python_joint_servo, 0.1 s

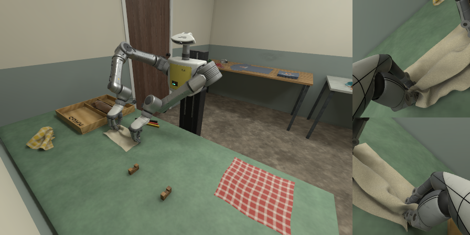R joints 111 31 -125 76 -94 30 -109, 740 -37 839, 4 0 -100, 99 14 4, 0, tips 18 48 132, 27 58 136, 7 58 135, -11 52 132. L joints 99 51 -118 103 47 -40 95, 738 151 837, 3 -1 -100, -99 11 -3, 0, tips 18 -49 133, 27 -59 137, 6 -45 132, -11 -52 132. Torso joints 603. Base. Camera 1196 766 1410, -70 -52 -50, -61 79 3
right.servo_j([1.931, 0.547, -2.189, 1.323, -1.647, 0.525, -1.905])
right.gripper.move(0.000)
right.move_thumb(0.018, 0.048, 0.132)
right.move_index(0.027, 0.058, 0.136)
right.move_middle(0.007, 0.058, 0.135)
right.move_ring(-0.011, 0.052, 0.132)
left.servo_j([1.720, 0.895, -2.055, 1.793, 0.825, -0.691, 1.656])
left.gripper.move(0.000)
left.move_thumb(0.018, -0.049, 0.133)
left.move_index(0.027, -0.059, 0.137)
left.move_middle(0.006, -0.045, 0.132)
left.move_ring(-0.011, -0.052, 0.132)
torso.move(0.603)
base.move(0.000, 0.000, 0.000)

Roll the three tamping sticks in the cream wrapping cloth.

right.servo_j([1.931, 0.545, -2.192, 1.329, -1.652, 0.526, -1.896])
right.move_thumb(0.018, 0.053, 0.130)
right.move_index(0.024, 0.052, 0.133)
right.move_middle(0.006, 0.056, 0.134)
right.move_ring(-0.011, 0.057, 0.132)
left.servo_j([1.719, 0.899, -2.054, 1.801, 0.819, -0.695, 1.660])
left.move_thumb(0.018, -0.051, 0.132)
left.move_index(0.024, -0.051, 0.134)
left.move_middle(0.007, -0.052, 0.134)
left.move_ring(-0.011, -0.055, 0.132)
